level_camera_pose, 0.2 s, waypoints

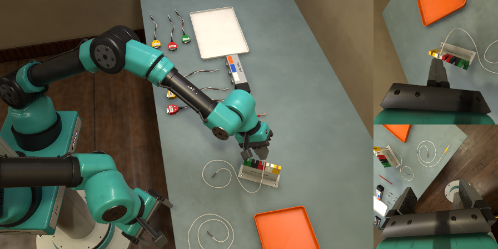R -120 818 274, 35 93 6, -53 25 -81, 94. L 196 937 524, 46 82 -35, -79 55 26, 0. Camera 1102, -4 83 56, 100 5 0
R470705319535593506447525419094 L549734381546582465421555526000

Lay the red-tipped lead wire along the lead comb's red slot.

L549740382545583467420554527000
